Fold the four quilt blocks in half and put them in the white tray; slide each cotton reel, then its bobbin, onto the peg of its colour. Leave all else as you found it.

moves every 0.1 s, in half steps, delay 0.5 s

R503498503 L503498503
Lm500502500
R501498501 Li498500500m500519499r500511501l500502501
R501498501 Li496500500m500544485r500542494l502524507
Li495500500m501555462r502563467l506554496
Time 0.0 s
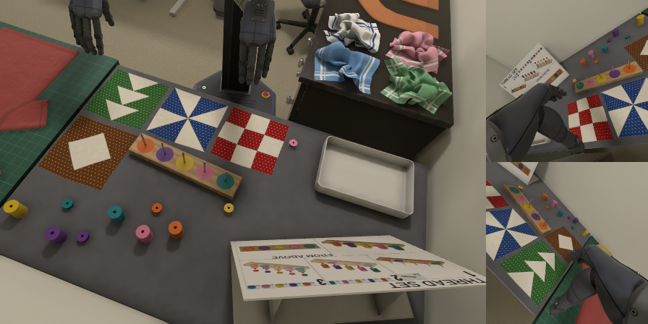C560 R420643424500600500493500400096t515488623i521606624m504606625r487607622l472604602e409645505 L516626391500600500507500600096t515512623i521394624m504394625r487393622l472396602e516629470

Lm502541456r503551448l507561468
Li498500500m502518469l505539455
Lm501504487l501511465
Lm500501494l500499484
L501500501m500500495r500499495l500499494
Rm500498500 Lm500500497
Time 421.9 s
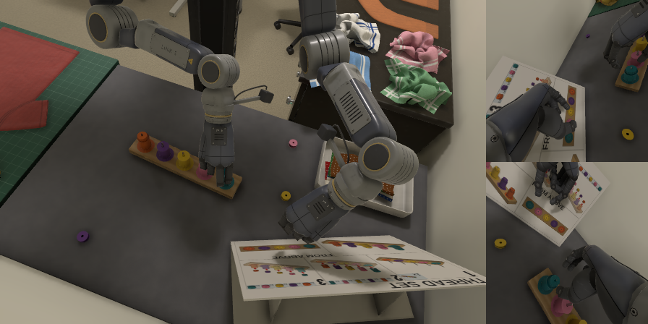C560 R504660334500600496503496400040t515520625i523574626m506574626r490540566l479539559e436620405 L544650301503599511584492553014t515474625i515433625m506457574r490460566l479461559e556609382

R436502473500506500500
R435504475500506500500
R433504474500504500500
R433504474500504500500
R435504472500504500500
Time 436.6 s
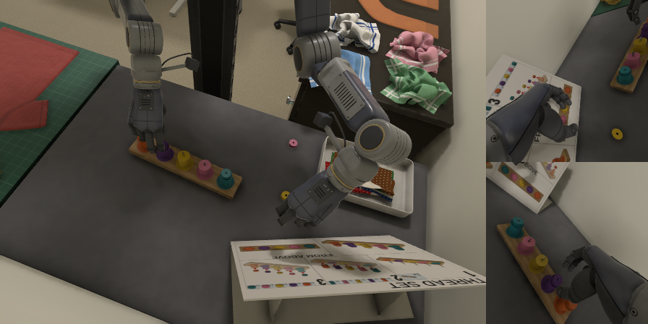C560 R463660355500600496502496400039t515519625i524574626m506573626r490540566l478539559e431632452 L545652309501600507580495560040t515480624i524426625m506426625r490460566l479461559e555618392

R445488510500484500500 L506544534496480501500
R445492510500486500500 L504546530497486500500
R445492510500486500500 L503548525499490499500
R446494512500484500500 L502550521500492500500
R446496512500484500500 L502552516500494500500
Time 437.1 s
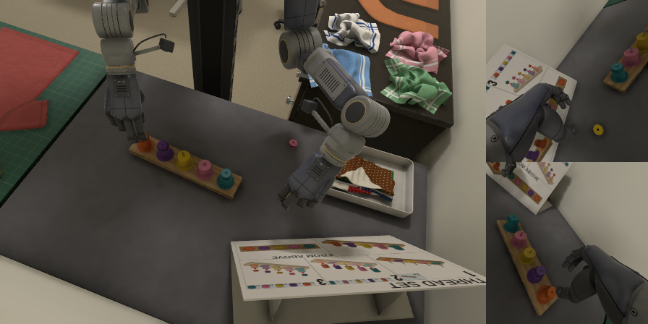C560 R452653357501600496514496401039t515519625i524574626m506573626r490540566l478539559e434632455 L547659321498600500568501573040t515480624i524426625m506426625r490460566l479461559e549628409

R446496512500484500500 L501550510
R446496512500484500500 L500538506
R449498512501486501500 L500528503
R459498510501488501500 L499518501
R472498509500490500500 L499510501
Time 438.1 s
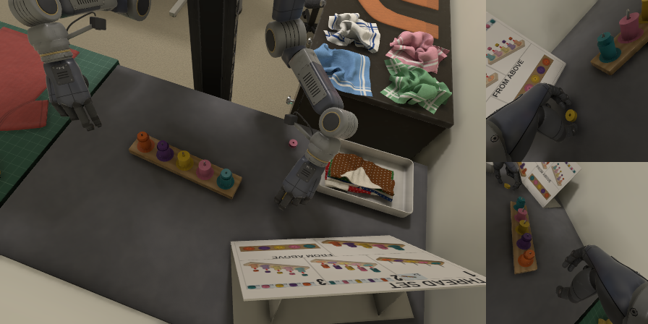C560 R424650362502600497541496409039t515519625i524574626m506573626r490540566l478539559e434632450 L548682329498600497556503583040t515480624i524426625m506426625r490460566l479461559e543632423

Lt500495500i500505500m500504500
Lm500504500
Lt500495500i500505500m500504500
Lt500496500i500504500m500504500
Lt500495500i500505500m500504500
Lt500495500i500505500m500504500
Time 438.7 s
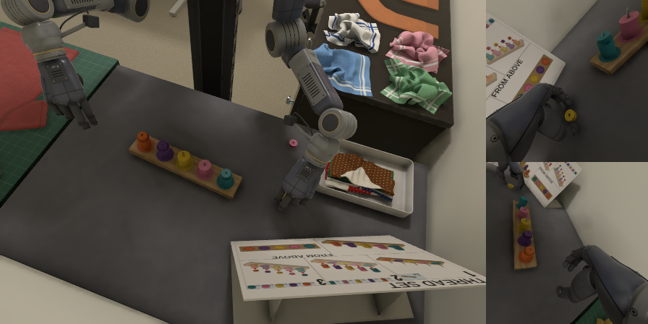C560 R422650362502600497543496410039t515519625i524574626m506573626r490540566l478539559e433632450 L548683329498600497556503582039t515480624i524427625m506426625r490460566l479461559e543632423

Lt500495500i500505500m500504500
Lt500494500i500505500m500504500
Lt500496499i500505500m500504500
Lt500499499i499500500m500504500
Lt500495499i499502499m500501500
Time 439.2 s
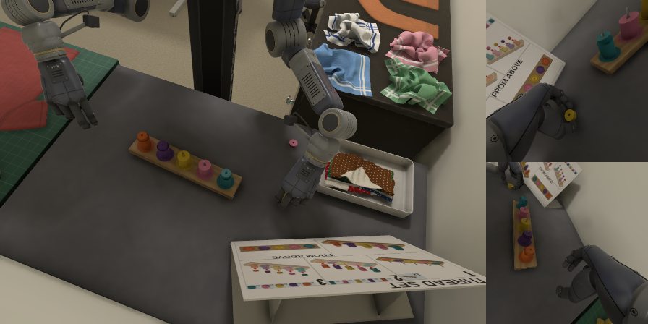C560 R422650362502600497543496410039t515519625i524574626m506573626r490540566l478539559e433632450 L548683329498600498556503582025t515474625i524435625m506434625r490460566l479461559e543632423

Lt501490498i499504499m500501499r500500499l500500499
Lt501488498r500500497l500500497
Lt501490498m500502499
Li499505498m500503499r500500497l501500497
Lt500492498r500500497l501499498
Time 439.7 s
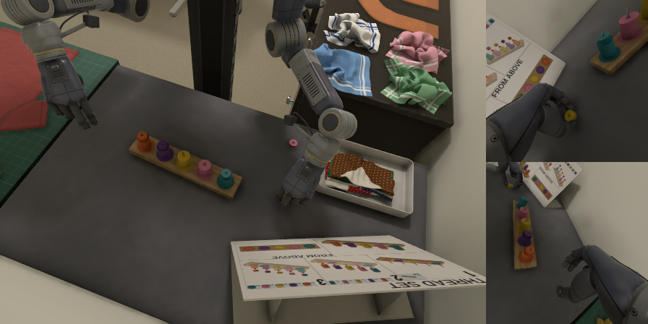C560 R422650362502600497543496410039t515519625i524574626m506573626r490540566l478539559e433632450 L548683329498600498556503582020t515473625i524439626m506438625r490460566l479461559e543632423

Ll501499498
Lr500500497l500500498
hold
Lr499499498l500499498
hold
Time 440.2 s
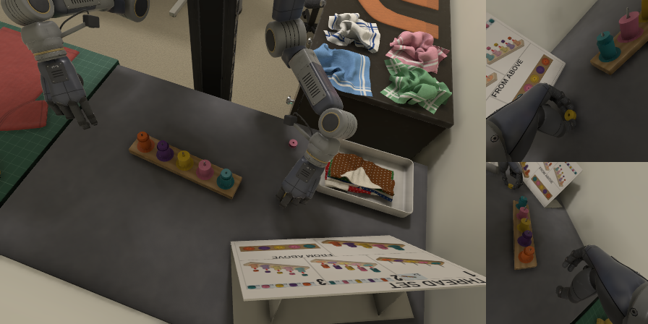C560 R422650362502600497543496410039t515519625i524574626m506573626r490540566l478539559e433632450 L548683329498600497556503582018t515471625i524439626m506437625r490460562l479461556e543632423

hold
Lr500499499l500499499
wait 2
L501498501
L501496501
L500492500
L499490501
L499488501
L500486503
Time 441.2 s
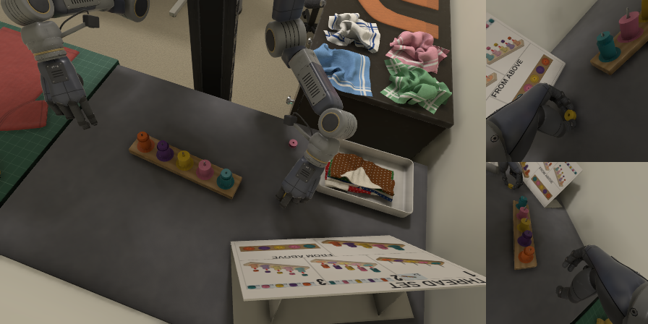C560 R422650362502600497543496410039t515519625i524574626m506573626r490540566l478539559e433632450 L548683329498600498556503582018t515471625i524439625m506437625r490458558l478458552e543632423

L501478501
L500468503
L493456504
L484450504
L469450509
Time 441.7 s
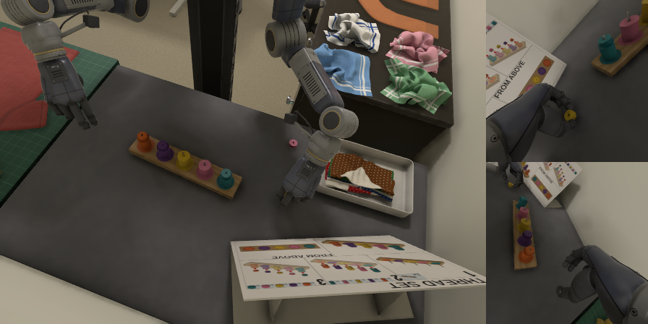C560 R422650362502600497543496410039t515519625i524574626m506573626r490540566l478539559e433632450 L548681329498600497556503582018t515471625i524439625m506437625r490458558l478458552e543632423

L458454514
L455462517
L452468517
L449474520
L448476522
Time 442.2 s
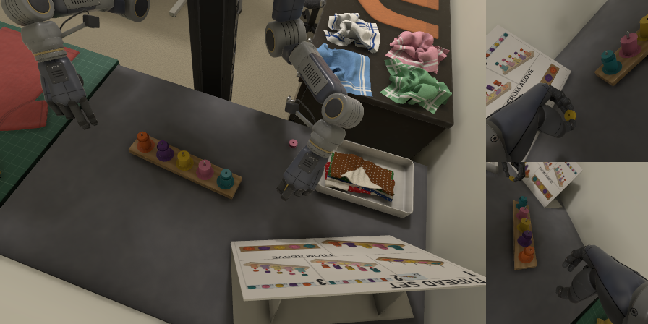C560 R422650362502600497543496410039t515519625i524574626m506573626r490540566l478539559e433632450 L545669330498600497556503582018t514471625i524439625m506437625r490458558l478458552e542632424

L445480522
L445486522
L445492522
L444494520
L444496517
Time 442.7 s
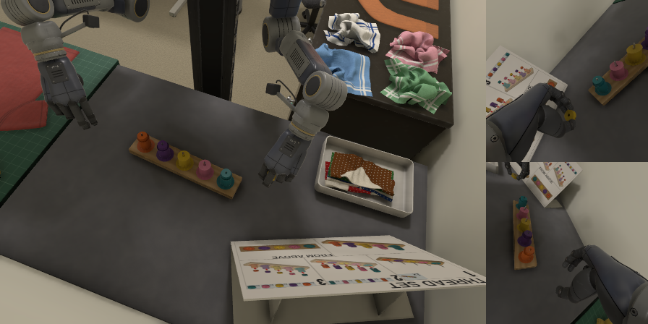C560 R422650362502600497543496410039t515519625i524574626m506573626r490540566l478539559e433632450 L532661335498600497556503583018t514471625i524439625m506437625r490458558l478458552e539632429

L442498516
L442498513t502492498m500504498r500499500
L442498513
L442498513
L442498513
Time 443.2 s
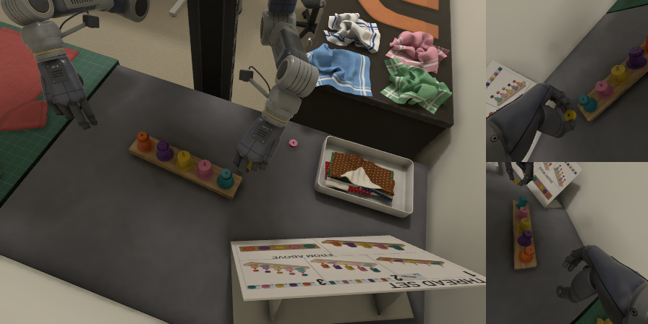C560 R422650362502600497543496410039t515519625i524574626m506573626r490540566l478539559e433632450 L518658339498600497556503583018t514471625i524439625m506437625r490458558l478458552e538632433

L442500516
L442502519
L444502517
L444504517
L444506517
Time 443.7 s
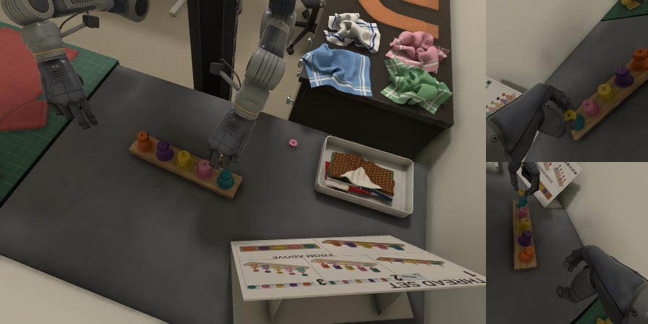C560 R422650362502600497543496410039t515519625i524574626m506573626r490540566l478539559e433632450 L502658343498600497556503582018t515471625i524439625m506438625r490457558l478458552e538632435

L446508517499500501500
L460512514
L473512510
L489506506
L497502503
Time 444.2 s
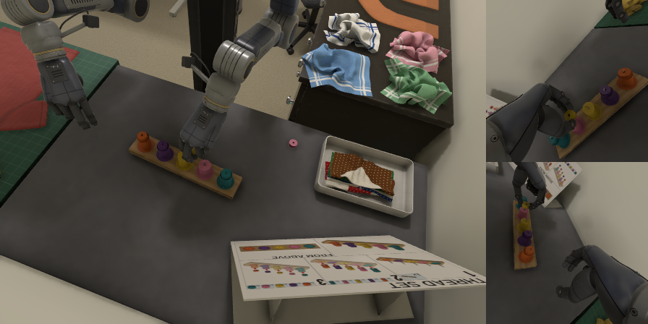C560 R422650362502600497543496410039t515519625i524574626m506573626r490540566l478539559e433632450 L486659347498600497556503582018t515471625i524439625m506438624r490457558l478458552e539632433

hold
hold
hold
hold
hold
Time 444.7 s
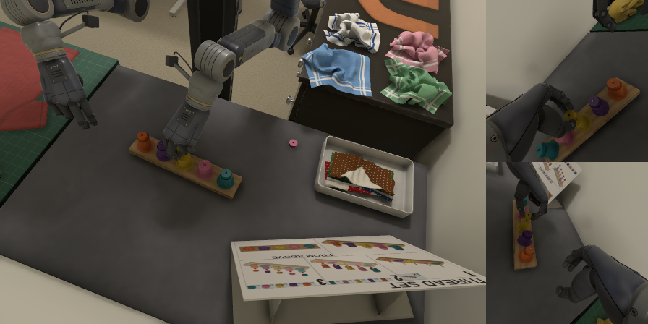C560 R422650362502600497543496410039t515519625i524574626m506573626r490540566l478539559e433632450 L478662349498600497556504583018t515471625i524439625m506438624r490457558l478458552e539632432

L504498501t500492498i500504499
hold
L501500501
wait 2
L501500501
L501502501
L501504504
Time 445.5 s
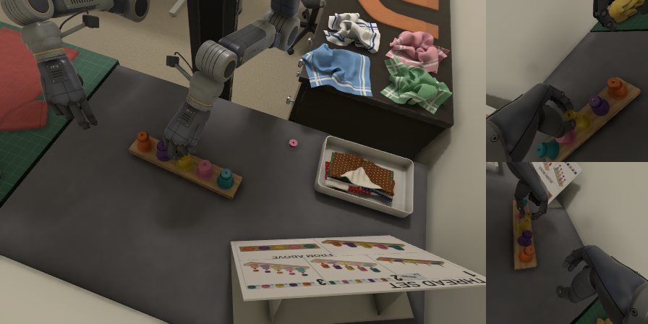C560 R422650362502600497543496410039t515519625i524574626m506573626r490540566l478539559e433632450 L478662349498600497556504582018t515471625i524439625m506438625r490457558l478458552e539632432

L500504503
L501506501
L501506501
L501506501
L501506501
L500506503
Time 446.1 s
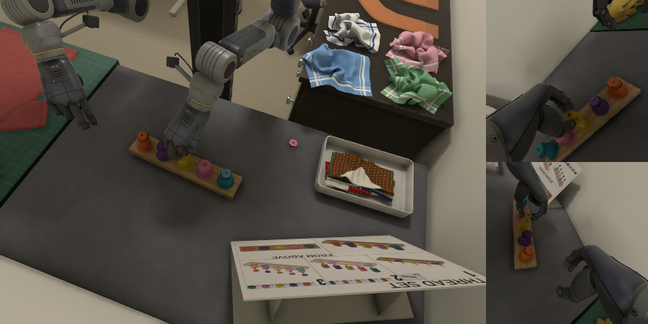C560 R422650362502600497543496410039t515519625i524574626m506573626r490540566l478539559e433632450 L478663349498600497556504583018t515471625i525439625m506438625r490457558l478458552e539632432

L501504501
L501502501
hold
hold
hold
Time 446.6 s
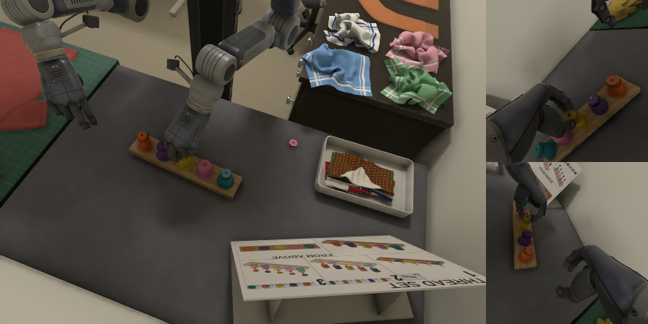C560 R422650362502600497543496410039t515519625i524574626m506573626r490540566l478539559e433632450 L478664349498600497556504582018t515471625i524439625m506438625r490457558l478458552e539632433

L500504503
L500508503
L501512501
L501510501
L501506501
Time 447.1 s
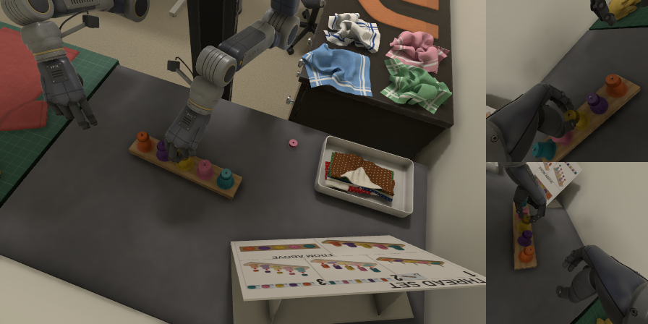C560 R422650362502600497543496410039t515519625i524574626m506573626r490540566l478539559e433632450 L478665349498600497556504583018t515471625i525439625m506438625r490457558l478458552e539632433

hold
hold
Lt500494499m500502499
Lt500498500i500501500m500501500
Lt500501500i500499500m500499500
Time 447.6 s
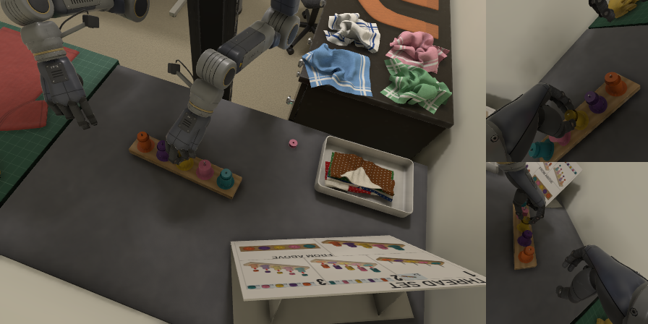C560 R422650362502600497543496410039t515519625i524574626m506573626r490540566l478539559e433632450 L478667349498600497556504583018t515471625i525439625m506438625r490457558l478458552e539632434

Lt500502500i500498500m500498500
Lt500503500i500496500m500497500
Lt500504500i500495500m500496500
Lt500508500i500489500m500491501r500502503l500500502
Li499491500r500502504l501502505
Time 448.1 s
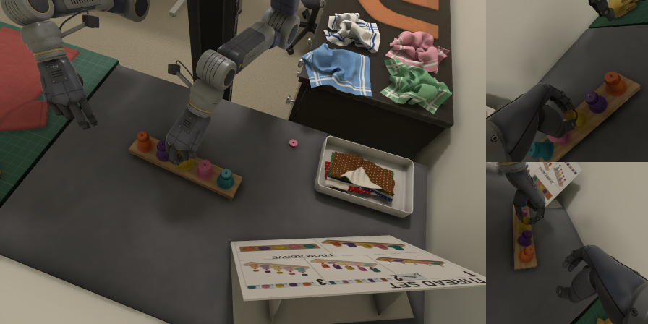C560 R422650362502600497543496410039t515519625i524574626m506573626r490540566l478539559e433632450 L478668349498600497556504583018t515471625i525439626m506437625r490457558l478458552e539632434

Lr500501503l500501504
Lm500498500r500500502
Lr500500502l500500502
hold
Lr500500502
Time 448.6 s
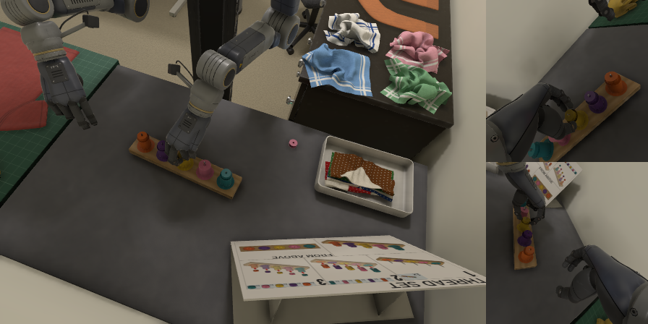C560 R422650362502600497543496410039t515519625i524574626m506573626r490540566l478539559e433632450 L478668349498600497556504583030t515477625i525432626m506432625r490458558l478458552e539632434

Lt500499500r500500502l500500501
Lr500500502l500500501
Lr500500502
Ll500501501
L500496503
L500482503
L503466503
L520462506500492500500
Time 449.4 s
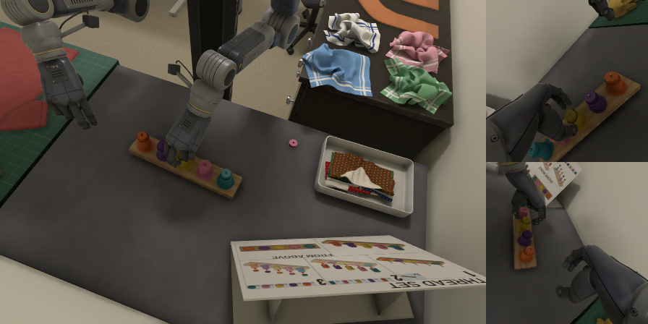C560 R422650362502600497543496410039t515519625i524574626m506573626r490540566l478539559e433632450 L478668349498600497556504583040t515480625i524426626m506426626r490459565l478460558e539632434

L540466511500484500500
L557480519500480500500
L565492522500478500500
L569498521500476500500
L569500521500478500500
L569502521501478499500
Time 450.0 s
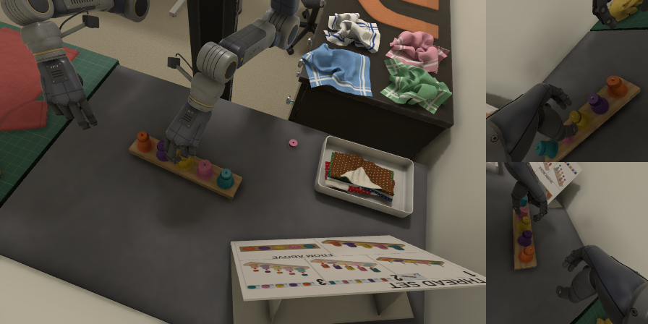C560 R422650362502600497543496410039t515519625i524574626m506573626r490540566l478539559e433632450 L480662350498600497555504584039t515480625i524426626m506426626r490459566l478461559e539632434

L569504521501478499500e481486554
L569506521500480500500e478484554
L569506524500480500500
L569506524499480499500
L571508522499480499500
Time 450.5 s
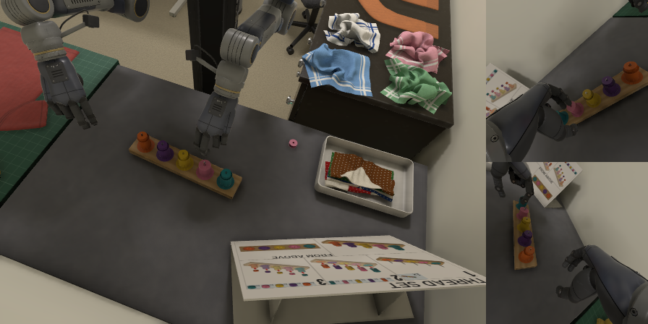C560 R422650363502600497543496410039t515519625i524574626m506573626r490540566l478539559e433632450 L497659355498600496536504593039t515480625i524426626m506426626r490459566l478461559e538631449

L569510521500480500500
L569510521500482500500
L567510521501484499500
L567512521501484499500
L564514521500484500500
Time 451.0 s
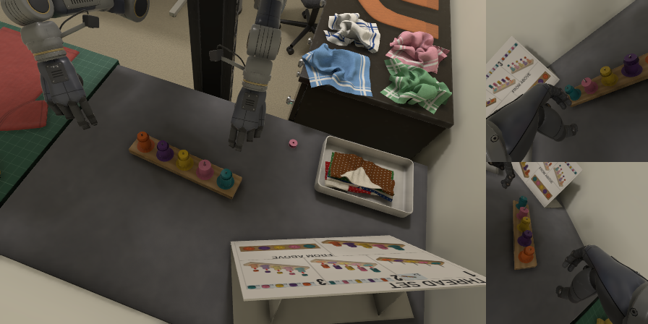C560 R422650362502600497543496410039t515519625i524574626m506573626r490540566l478539559e433632450 L518661361499600496516504599039t515480625i524426626m506426626r490459566l478461559e533625465

L561514521500486500500
L560516519500486500500
L557518517499488499500
L555524518499490499500
L552532518500492500500
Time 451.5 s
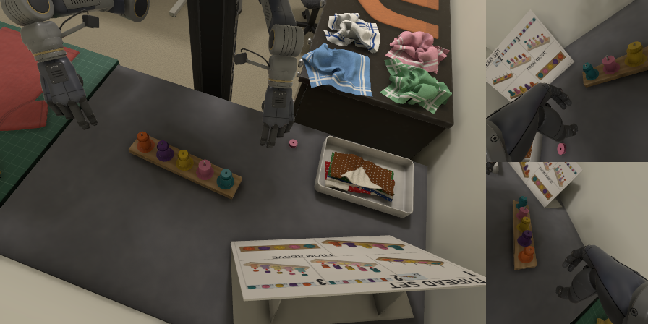C560 R422650362502600497543496410039t515519625i524574626m506573626r490540566l478539559e433632450 L534664366500600497501503600039t515480625i524426626m506426626r490459566l478461559e529622470

L541546515500494500500
L528554508500496500500
L514548506
L506534503
L501520501
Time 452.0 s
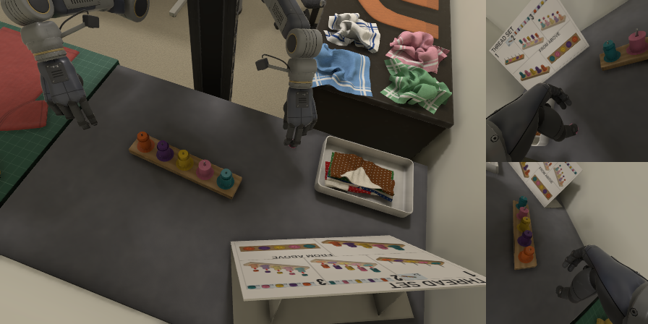C560 R422650362502600497543496410039t515519625i524574626m506573626r490540566l478539559e433632450 L550669370500600496489504599039t515480625i524426626m506426626r490459566l478461559e526621472

L499512501
hold
L500502503
hold
hold
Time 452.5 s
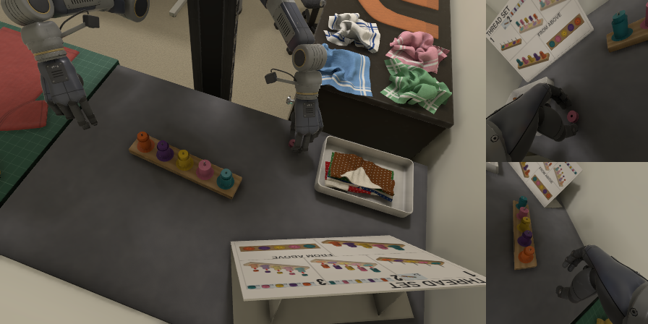C560 R422650362502600497543496410039t515519625i524574626m506573626r490540566l478539559e433632450 L557681372500600497486503599039t515480625i524426626m506426626r490459566l478461559e527621471

Lt500494500i500506500m500506500
hold
Lt500493500i500506500m500506500
Lt500492500i500506500m500506500
Lt500492500i500506500m500506500
L500502500t500491499i500506500m500506500
Lt500491499i500506500m500506500
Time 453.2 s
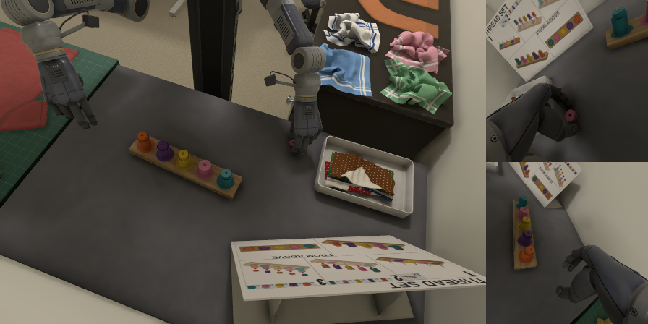C560 R422650362502600497543496410039t515519625i524574626m506573626r490540566l478539559e433632450 L557683372500600497486503599038t515480625i524427626m506427626r490459566l478461559e527621471

Lt501496499i500502500m500506500
Lt501493498i500503499m500501499l501500500
Lt501489497i499504498m500502498r500500498l501500499
Lt501488497m500502498r500500497l501500497
Li499505498m500504498
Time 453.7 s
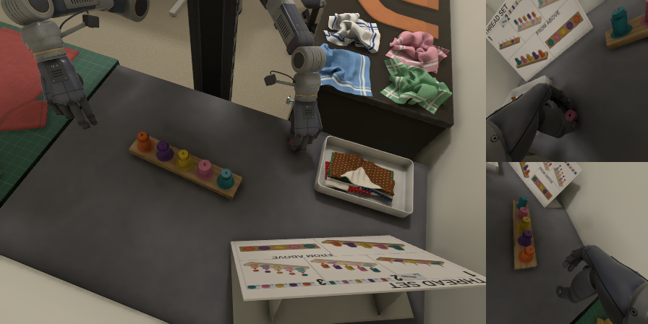C560 R422650363502600497543496410039t515519625i524574626m506573626r490540566l478539559e433632450 L557683372500600497486503599020t514473625i524438626m506438626r490459566l478461559e527621471

Lr500500497l500500497
Li499505499r500500497
Ll500499498
Lr500500497l500499498
hold
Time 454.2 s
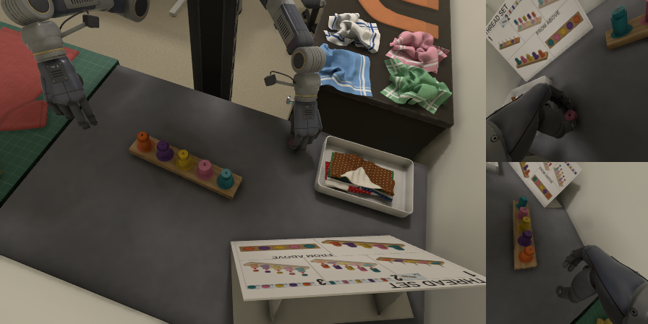C560 R422650362502600497543496410039t515519625i524574626m506573626r490540566l478539559e433632450 L557683372500600497486503599019t515472625i524438626m506439625r490459564l479461558e527621471

hold
Lr499499499l500499499
hold
hold
L500498500r500499499l500500499
L500496500
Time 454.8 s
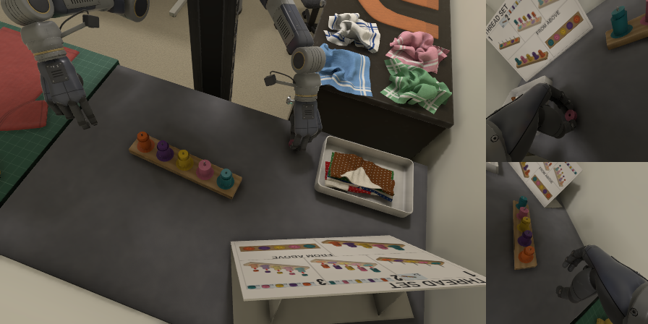C560 R422650362502600497543496410039t515519625i524574626m506573626r490540566l478539559e433632450 L557683372500600497486503599018t515472625i524439626m506439625r490460559l479460553e527621471

L500492500
L500490503
L500490503
L501486501
L501478501
L499470501
L494458500
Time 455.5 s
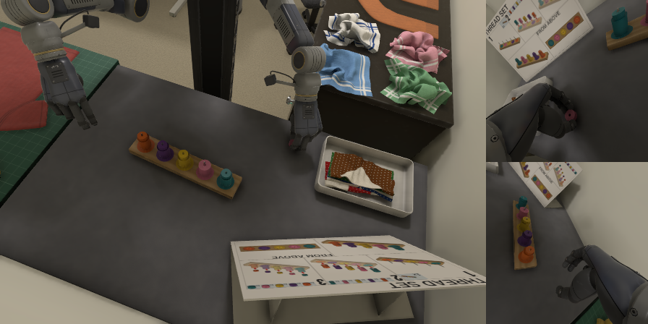C560 R422650362502600497543496410039t515519625i524574626m506573626r490540566l478539559e433632450 L557682372500600497486503599018t515472625i524438626m506439625r490458557l478459552e527621471

L489450497500504500500
L474450492500510500500
L462456485500514500500
L459466482500516500500
L459476482500516500500
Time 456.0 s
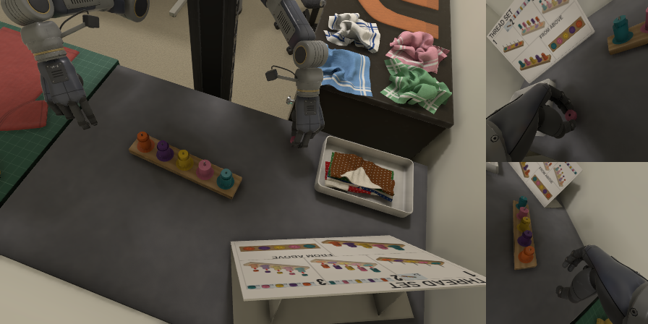C560 R422650362502600497543496410039t515519625i524574626m506573626r490540566l478539559e433632450 L557677372500600496486504599018t515472625i524438626m506439625r490458557l478459552e527621472

L457482480500516500500
L453484479500518500500
L453486479500518500500
L450488479499516501500
L449488478499516501500
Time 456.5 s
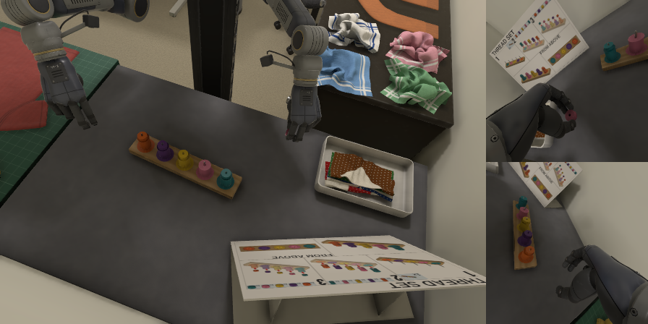C560 R422650362502600497543496410039t515519625i524574626m506573626r490540566l478539559e433632450 L549665369500600496495504600018t515472625i524438626m506439625r490458557l478459552e528622471

L448490476500518500500
L446492478500518500500
L445492476500518500500
L445492476500518500500
L445492476499518501500
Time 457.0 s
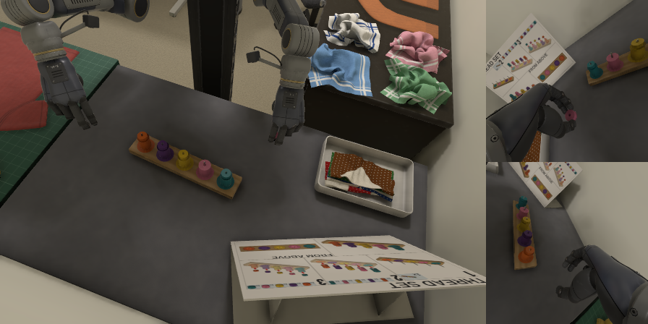C560 R422650362502600497543496410039t515519625i524574626m506573626r490540566l478539559e433632450 L537661363500600496511504599018t515472625i524438626m506439625r490458557l478459552e532625466

L446496478499518501500
L446496478500518500500
L448498476500516500500
L448500476499516501500
L446502478500516500500
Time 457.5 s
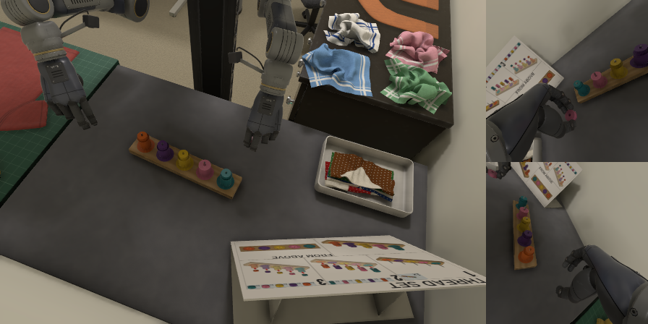C560 R422650362502600497543496410039t515519625i524574626m506573626r490540566l478539559e433632450 L522659356500600497527503596018t515472625i524438626m506439625r490458557l478459552e536629456

L448504479500516500500
L449506478499514501500
L453508479499510501500
L465510485
L477510492500502500500
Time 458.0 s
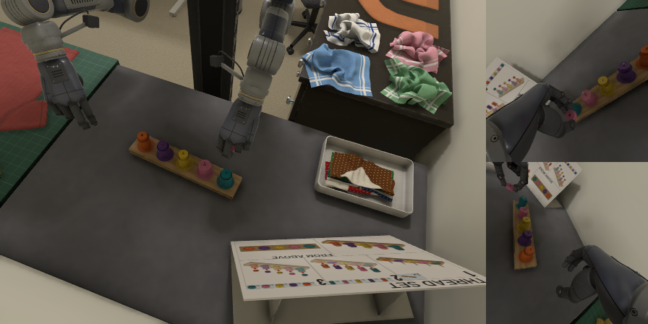C560 R422650362502600497543496410039t515519625i524574626m506573626r490540566l478539559e433632450 L507659349499600497542504590018t515472625i524438626m506439625r490458557l478459552e538631445

L489506497
hold
hold
hold
L501502501
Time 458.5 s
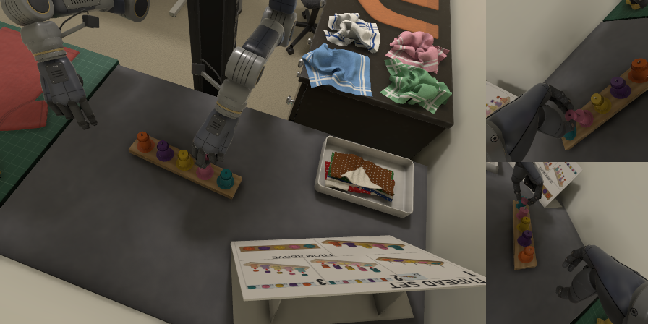C560 R422650362502600497543496410039t515519625i524574626m506573626r490540566l478539559e433632450 L494661343499600497552503585018t515472625i524438626m506439625r490458557l478459552e538632435

L500504500
L501504501
L501502501
L501504501
L500506503
L500508503t501490498i499506498m500503499
